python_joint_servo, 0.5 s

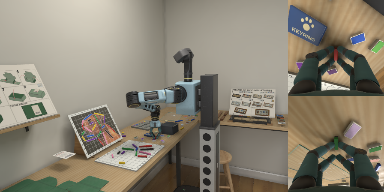R joints 61 92 -99 46 -45 72 -30, 264 -695 22, 14 25 -96, -87 49 0, 6, tips 19 -10 132, 19 12 132, -19 8 131, -19 -8 131. L joints 92 43 -121 137 -112 69 -60, 278 121 17, 0 0 -100, -93 -37 0, 6, tips 18 11 132, 19 -11 132, -19 -11 132, -19 10 132. Torso joints 655. Base. Camera -447 1567 585, 48 -86 -15, -87 -48 -4
right.servo_j([1.066, 1.610, -1.730, 0.803, -0.777, 1.257, -0.519])
right.gripper.move(0.006)
right.move_thumb(0.019, -0.010, 0.132)
right.move_index(0.019, 0.012, 0.132)
right.move_middle(-0.019, 0.008, 0.131)
right.move_ring(-0.019, -0.008, 0.131)
left.servo_j([1.597, 0.744, -2.109, 2.386, -1.955, 1.206, -1.053])
left.gripper.move(0.006)
left.move_thumb(0.018, 0.011, 0.132)
left.move_index(0.019, -0.011, 0.132)
left.move_middle(-0.019, -0.011, 0.132)
left.move_ring(-0.019, 0.010, 0.132)
torso.move(0.655)
base.move(0.000, 0.000, 0.000)

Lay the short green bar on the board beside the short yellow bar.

right.servo_j([1.104, 1.746, -1.621, 1.026, -0.922, 1.280, -0.378])
right.gripper.move(0.000)
right.move_thumb(0.019, -0.006, 0.130)
right.move_index(0.019, 0.004, 0.129)
right.move_middle(-0.019, 0.002, 0.129)
right.move_ring(-0.019, -0.002, 0.129)
left.servo_j([1.700, 0.778, -1.998, 2.346, -1.750, 1.262, -1.185])
left.gripper.move(0.000)
left.move_thumb(0.018, 0.007, 0.129)
left.move_index(0.019, -0.006, 0.128)
left.move_middle(-0.019, -0.006, 0.128)
left.move_ring(-0.019, 0.005, 0.128)
base.move(0.000, 0.000, -0.001)
